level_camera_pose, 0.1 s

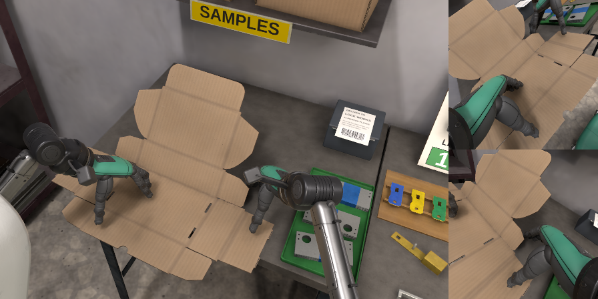R 82 672 502, -35 93 0, 0 0 100, 96, tips 16 -13 123, 21 102 125, 4 106 125, -13 107 122, -28 104 102. L -184 674 493, 8 98 -20, -73 -8 -68, 96, tips 15 12 123, 21 -104 125, 4 -106 125, -12 -107 122, -28 -104 102. Base. Camera 1549, 2 71 70, 100 -3 0
R520668375465593500500500600096t500500500i500500500m500500500r500500500l500500500 L454668373508598480427492432096t500500500i500500500m500500500r500500500l500500500 B500500500

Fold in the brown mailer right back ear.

R517666370465593508500491600096i500504498 L454671373505597476428487432096i500498500m497493500
